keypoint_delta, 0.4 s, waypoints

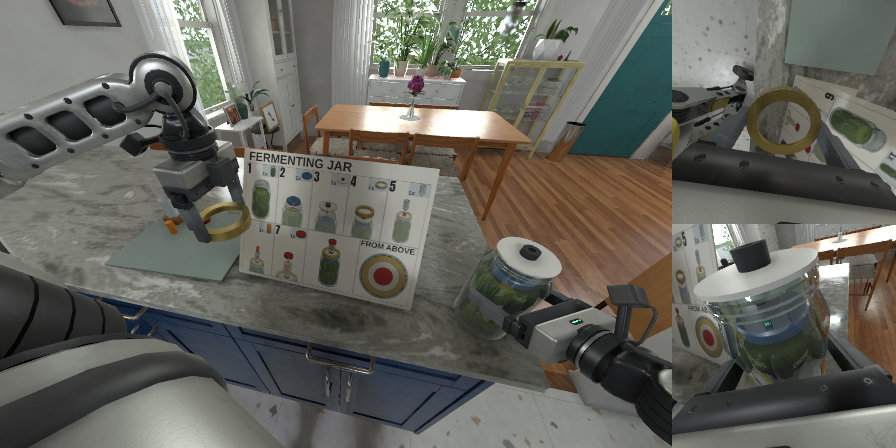R 308 361 238, -24 35 91, 97 0 25, 103. L -207 253 320, 0 100 1, 26 -1 97, 92. Base. Head 31 40. Camera 461, 0 64 77, 100 0 0

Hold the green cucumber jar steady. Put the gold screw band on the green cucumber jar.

R500500501509500502489500498 L595468471446502488557500508 B500500500 E500499
